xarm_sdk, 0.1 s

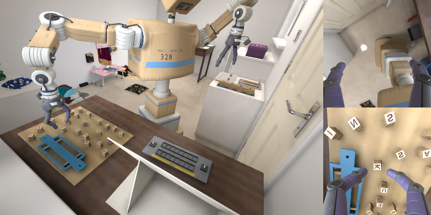R 101 -637 806, 0 0 -100, -57 82 0, 38, tips 0 -28 146, 0 27 146. L 309 201 1090, 0 0 -100, 0 -100 0, 126, tips 0 75 146, 0 -74 147. Base. Camera 802 -574 1292, -68 50 -54, 54 84 10
right.set_servo_cartesian([101.4, -637.1, 806.0, 179.9, 0.2, -145.3])
right.set_gripper_position(256)
right.move_thumb(0.0, -27.8, 146.3)
right.move_index(0.0, 26.8, 146.4)
left.set_servo_cartesian([308.6, 200.8, 1089.7, -179.9, 0.0, 0.0])
left.set_gripper_position(850)
left.move_thumb(0.0, 74.6, 146.0)
left.move_index(0.0, -74.0, 146.6)
base.move(0.0, 0.0, 0.0)

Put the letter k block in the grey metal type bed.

right.set_servo_cartesian([101.7, -637.1, 802.7, 179.8, 0.2, -144.8])
right.set_gripper_position(258)
right.move_thumb(0.0, -28.0, 146.0)
right.move_index(0.0, 27.2, 146.5)
left.set_servo_cartesian([308.7, 200.7, 1089.6, -180.0, -0.1, 0.0])
